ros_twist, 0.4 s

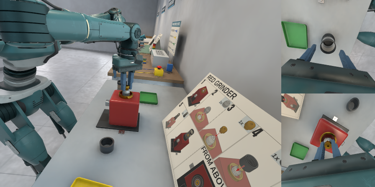R 489 -31 172, 1 0 -100, -63 -78 0, 22. L 402 198 127, 1 0 -100, -100 -6 -1, 77. Base. Camera 624 -562 408, -12 89 -43, 98 19 11

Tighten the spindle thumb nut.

right_twist: {linear: {x: -0.001, y: -0.001, z: 0.000}, angular: {x: 0.03, y: 0.00, z: -2.22}}
right_gripper: {position: 0.000}
left_twist: {linear: {x: 0.000, y: 0.000, z: 0.000}, angular: {x: 0.00, y: 0.00, z: 0.00}}
left_gripper: {position: 0.077}
cmd_vel: {linear: {x: 0.000, y: 0.000}, angular: {z: 0.000}}
